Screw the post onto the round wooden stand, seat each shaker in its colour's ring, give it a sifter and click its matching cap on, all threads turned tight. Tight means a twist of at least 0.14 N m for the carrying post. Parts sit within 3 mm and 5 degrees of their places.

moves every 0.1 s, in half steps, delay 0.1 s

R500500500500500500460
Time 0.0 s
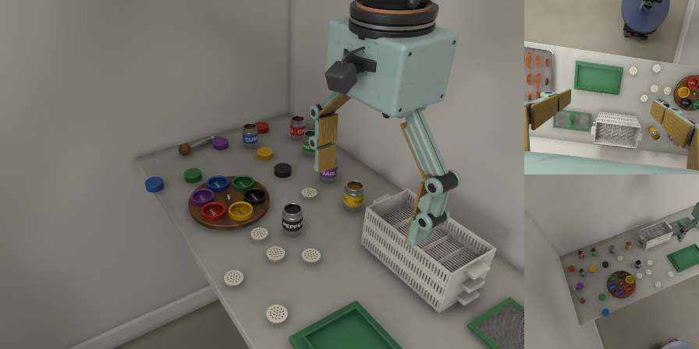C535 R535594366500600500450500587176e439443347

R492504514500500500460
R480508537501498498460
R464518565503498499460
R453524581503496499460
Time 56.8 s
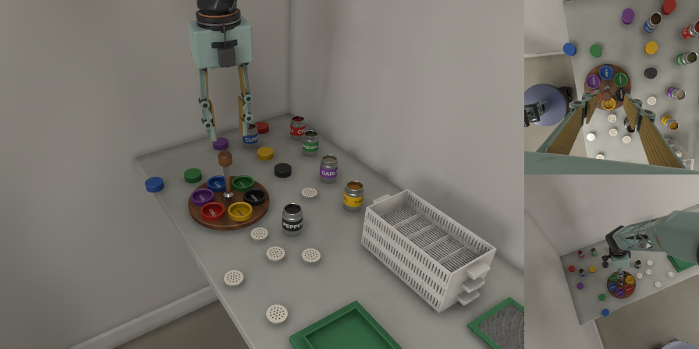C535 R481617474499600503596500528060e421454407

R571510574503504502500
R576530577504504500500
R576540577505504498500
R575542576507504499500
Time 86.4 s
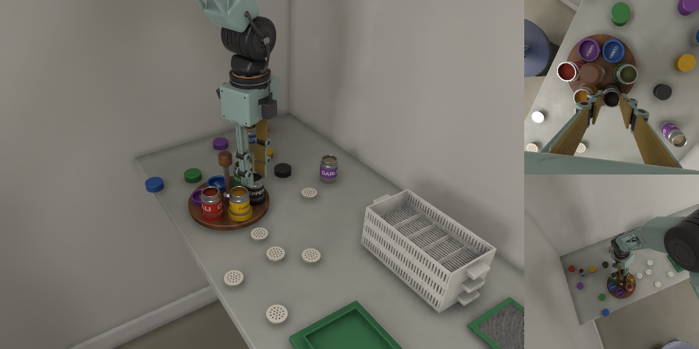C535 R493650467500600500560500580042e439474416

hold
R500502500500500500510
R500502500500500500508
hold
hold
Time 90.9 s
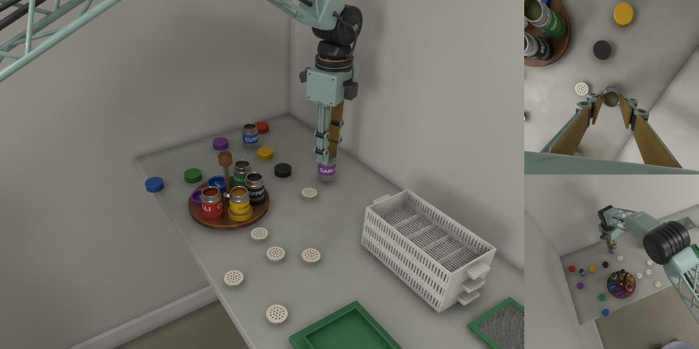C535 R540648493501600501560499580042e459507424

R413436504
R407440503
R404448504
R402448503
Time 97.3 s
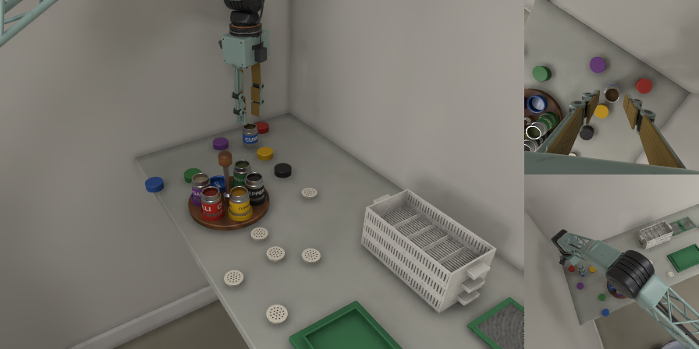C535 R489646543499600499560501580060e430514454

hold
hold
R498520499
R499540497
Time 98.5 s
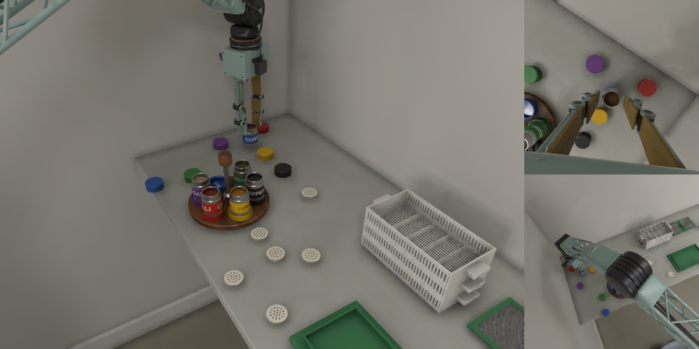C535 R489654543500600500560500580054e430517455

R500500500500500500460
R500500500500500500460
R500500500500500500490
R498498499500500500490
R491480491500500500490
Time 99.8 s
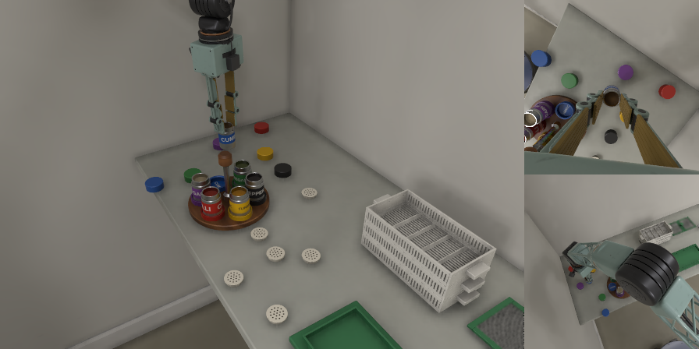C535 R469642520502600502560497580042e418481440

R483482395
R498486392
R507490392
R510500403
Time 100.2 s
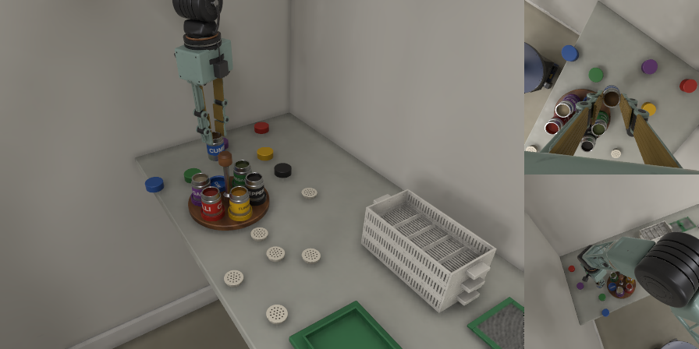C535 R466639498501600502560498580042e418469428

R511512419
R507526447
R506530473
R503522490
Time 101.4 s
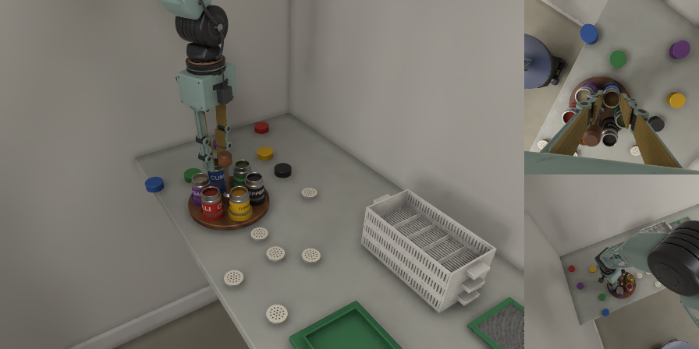C535 R468649483500600500560500580042e424471426

R500504500
hold
hold
R500502500500500500510
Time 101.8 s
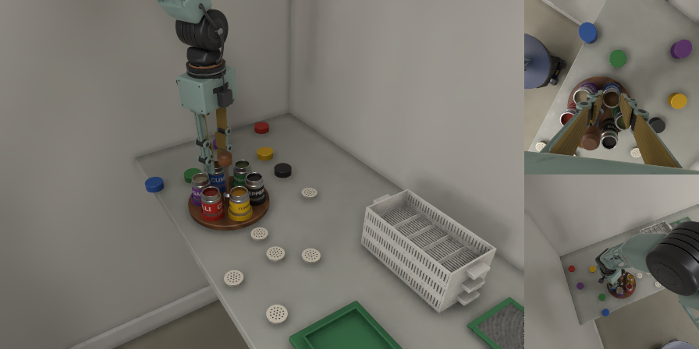C535 R468650483500600500560500580042e424471426

R500502500500500500508
hold
hold
R500494500
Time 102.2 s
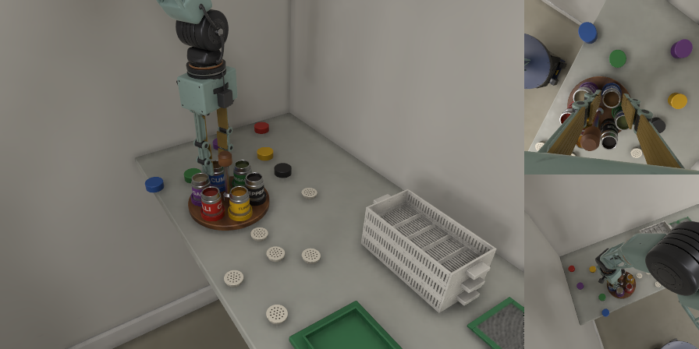C535 R468650483500600500560500580050e424471426

R500474500
R500448500500500500509
R500420500
R502404497
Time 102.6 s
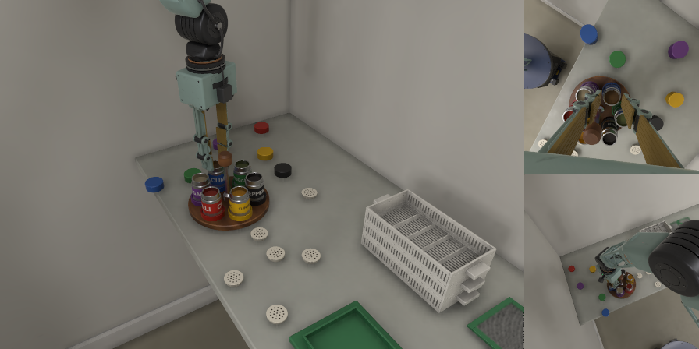C535 R468643483500600500560500580057e421466422

R509398484
R519406470
R532428447
R542454429
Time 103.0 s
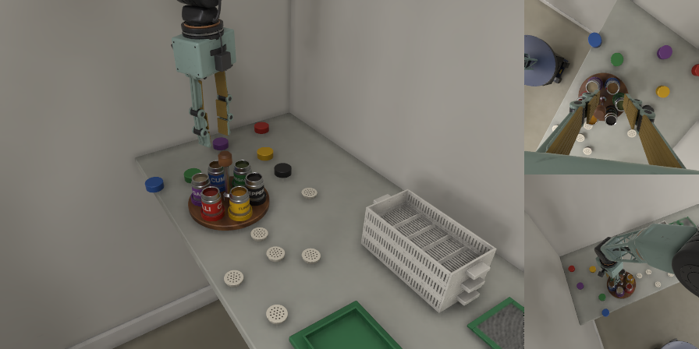C535 R471623479501600501560499580059e417455411

R552484415
R555504409
R556518408
R556522408
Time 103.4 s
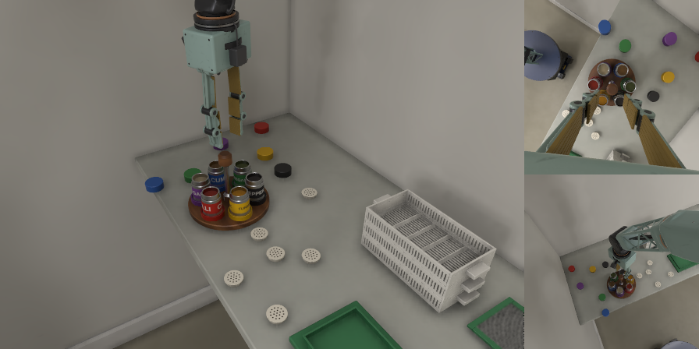C535 R481620461500600501560499580059e423452401

R552534410
R548548417
R541568431
R533586445
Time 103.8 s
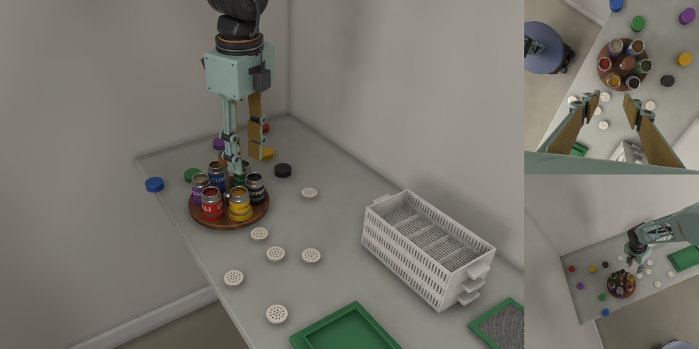C535 R491628443499600501560500580059e433455394

R522600464
R512604479
R505596491
R501584498
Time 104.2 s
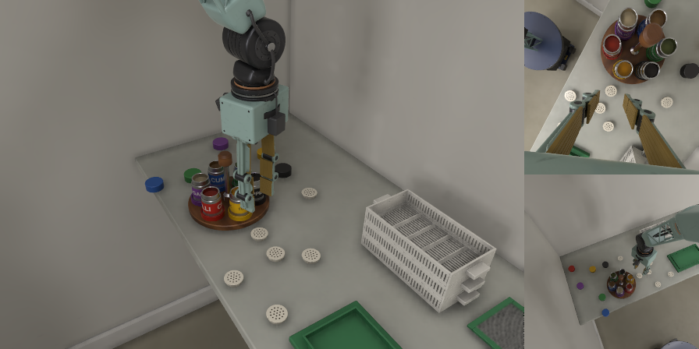C535 R496648436499600500560501580059e445467399

R500562500
R497544501
R500524500
hold
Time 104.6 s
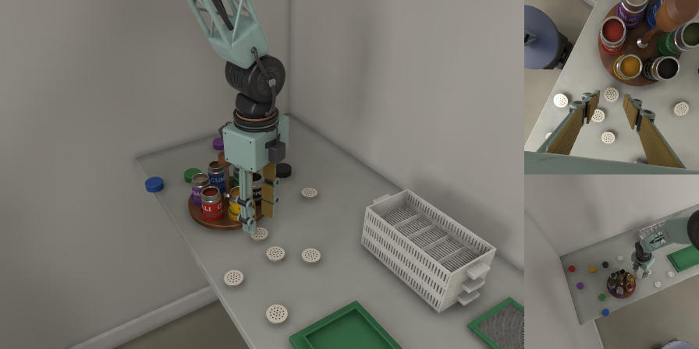C535 R496660436499600500560501580059e449473402

hold
hold
R498516499
R498530499
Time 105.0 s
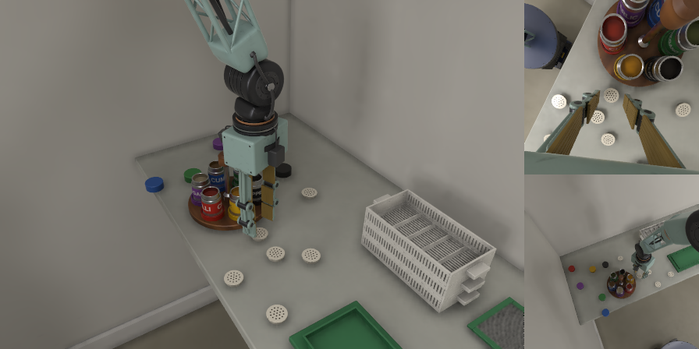C535 R496660436500600500560500580059e449474403

R500534500
R500526500
R499514497
hold
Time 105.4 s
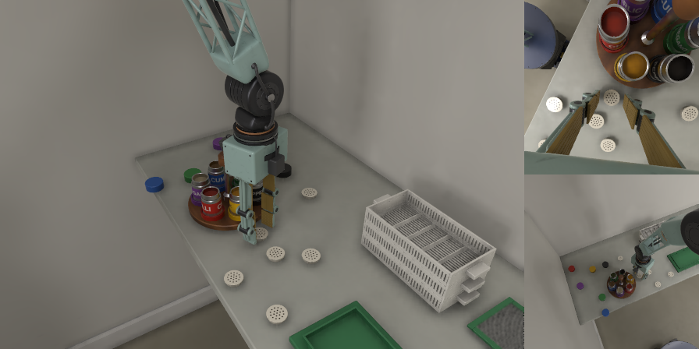C535 R496667436500600500560501580059e452478404

R500498500
R500500500500500500460
R500500500500500500460
R500500500500500500460
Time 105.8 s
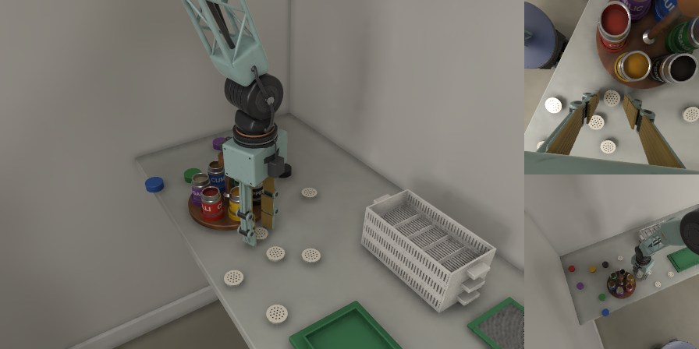C535 R495667436500600500560500580059e452477404

hold
R500500500500500500460
R500500500500500500490
R500496500500500500490
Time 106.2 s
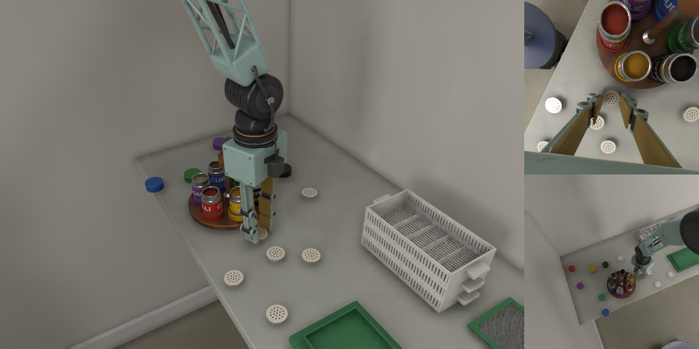C535 R495667436500600500560500580040e452477404

R500476500500498500490
R500450500
R498422503500494500500
R493408508500490500500
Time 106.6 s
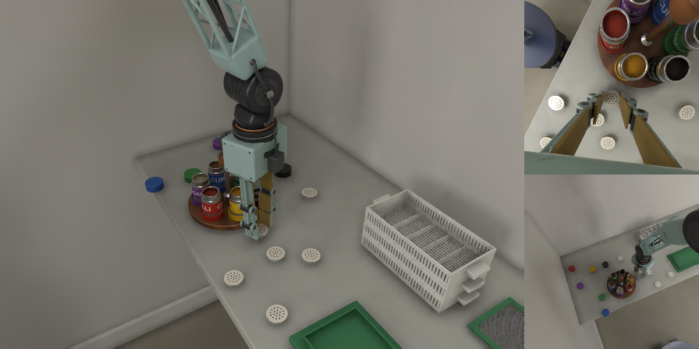C535 R495660436500600500559500581040e447471401

R486402517499488502500
R479408530499488502500
R469432547499488502500
R461460558499488502500
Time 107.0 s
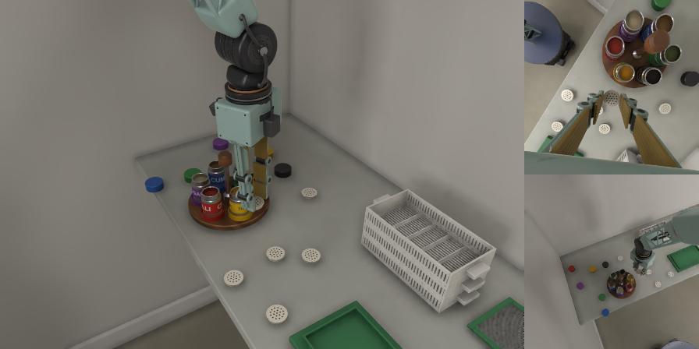C535 R492641440501600501552499585040e436459398

R460492560499490502500
R464512553499490502500
R475528537
R488532518
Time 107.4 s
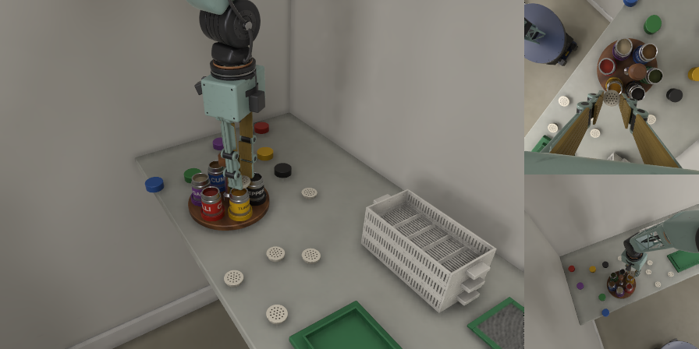C535 R485639452501600499545501589040e432461406

R495524504
hold
hold
hold
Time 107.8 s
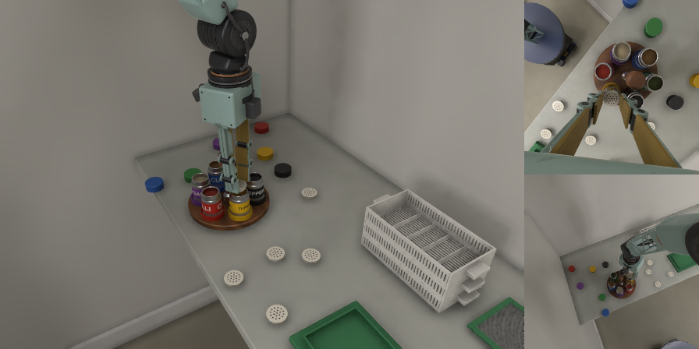C535 R484643453500600500545500589040e433462407

R502510501
R503520499
R503522499
R500516500
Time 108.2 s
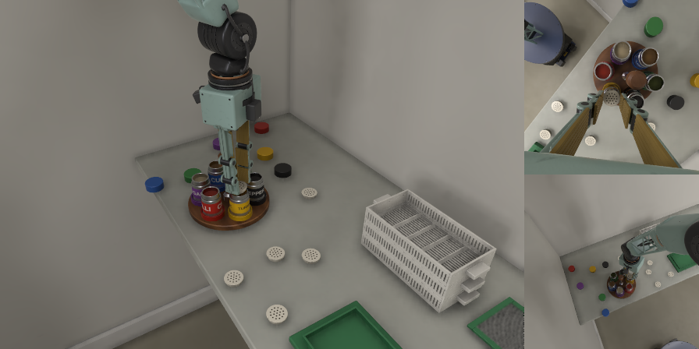C535 R484645453500600500545500589040e434464408

R500508500
hold
hold
R500502500500500500510
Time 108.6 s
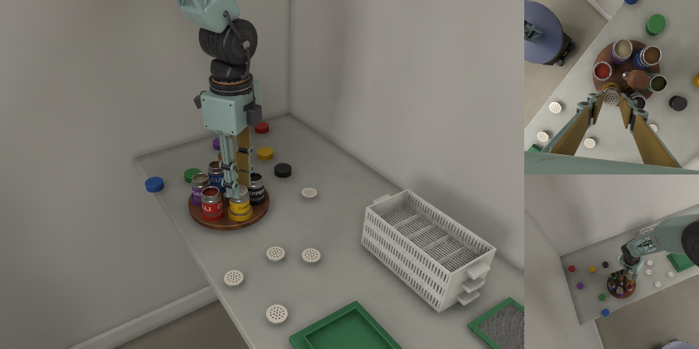C535 R484647453500600500545500589040e435465408

R500502500500500500509
hold
hold
hold
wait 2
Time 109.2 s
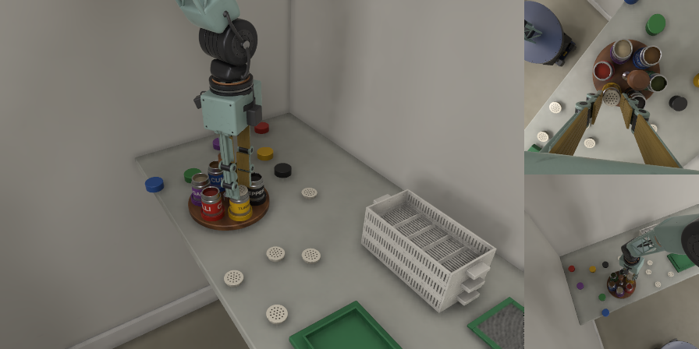C535 R484647453500600500545500589050e435465408

hold
R501486498
R502462492
R507448474500500500510
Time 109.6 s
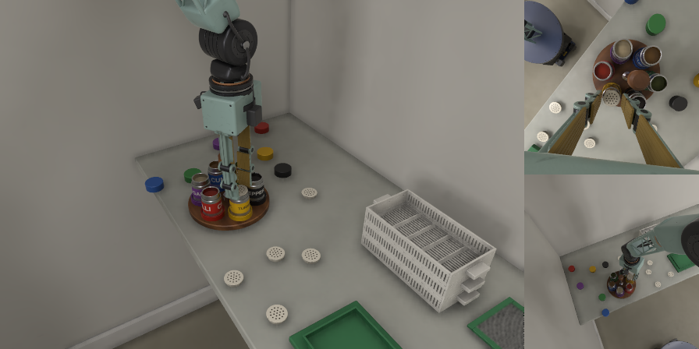C535 R484645453500600500545500589049e434463407

R514452450
R520474427
R526496407
R528518396
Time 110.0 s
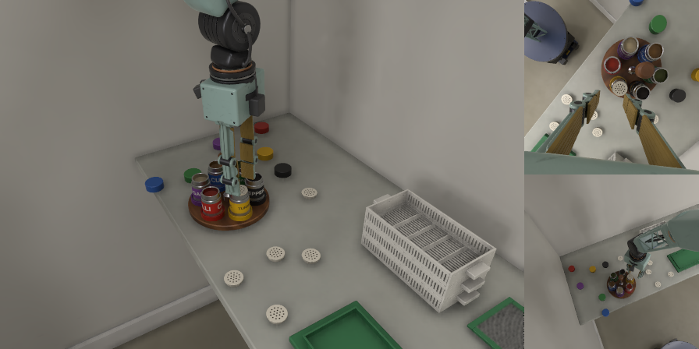C535 R487637441500600500545500589059e434457396

R530530396
R529534395
R530534396
R529534395
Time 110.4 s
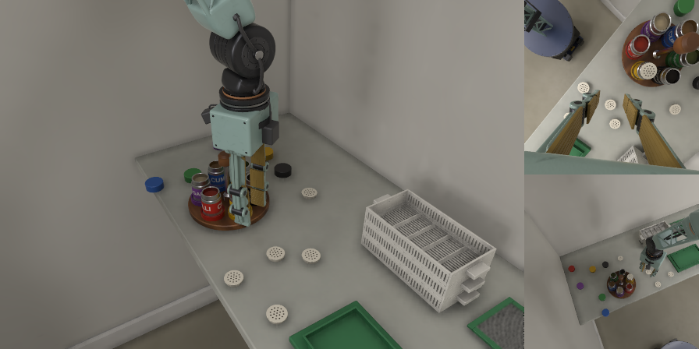C535 R493643420500600501545499589059e443458385

R529536395
R530536397
R528536396
R527536403
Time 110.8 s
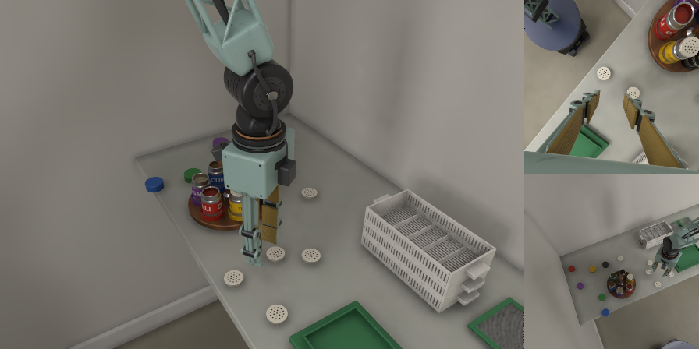C535 R499651398499600501545499589059e453461374

R524538415
R518536435
R511534456
R506524476
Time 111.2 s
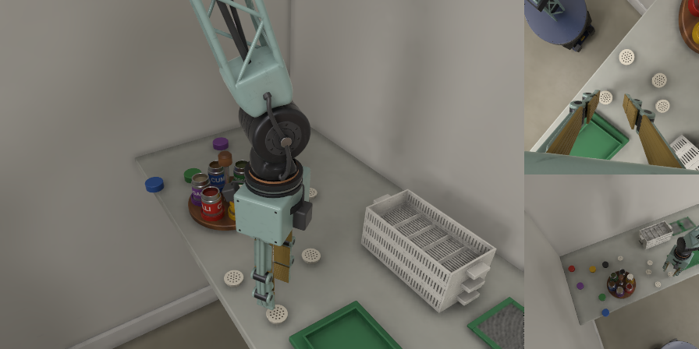C535 R504658382499600501545499589059e461466366

R503512490
hold
hold
hold
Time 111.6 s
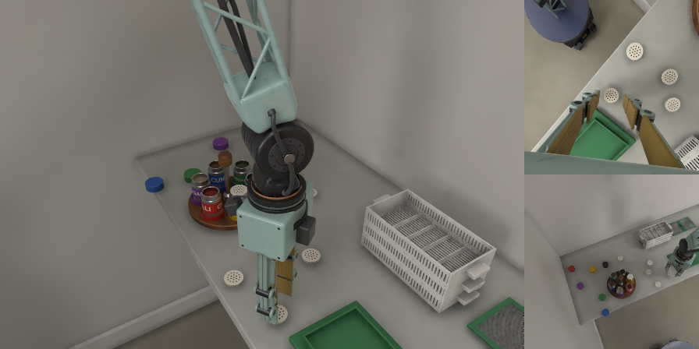C535 R504660380500600500545500589059e461467366

R500516500
R498530499
R499536497
R498526499
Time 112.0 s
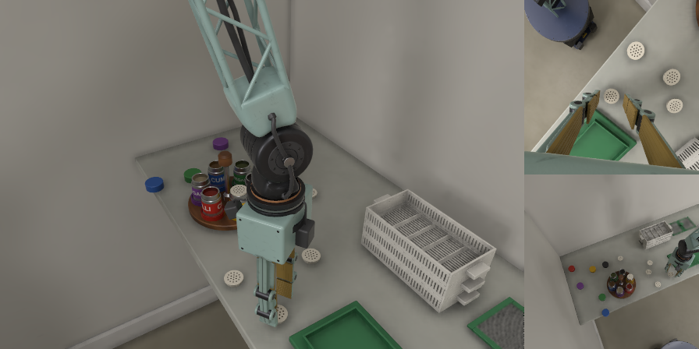C535 R504664379500600500545500589059e464470367

R500512500
hold
hold
R500500500500500500460
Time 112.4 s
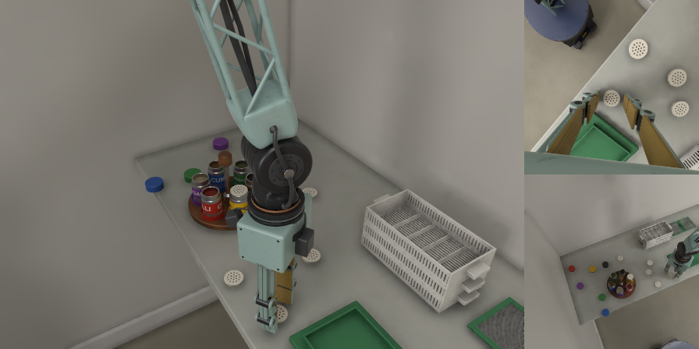C535 R504667379500600500545500589059e465471367

R500502500500500500460
R500500500500500500460
R500500500500500500460
R500500500500500500490
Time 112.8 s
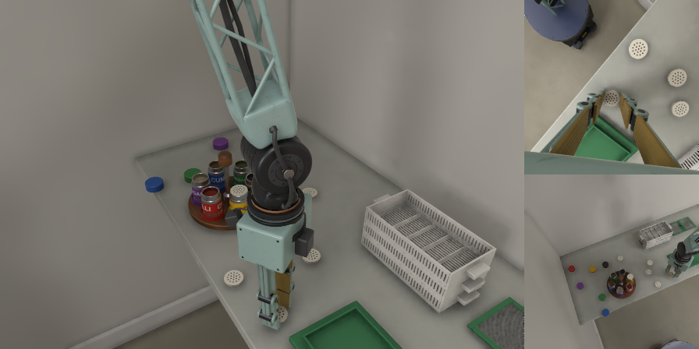C535 R504667379500600500545500589040e465471367

R500500500500500500490
R499496502500500500490
R492480507500498500500
R481462517500496500500
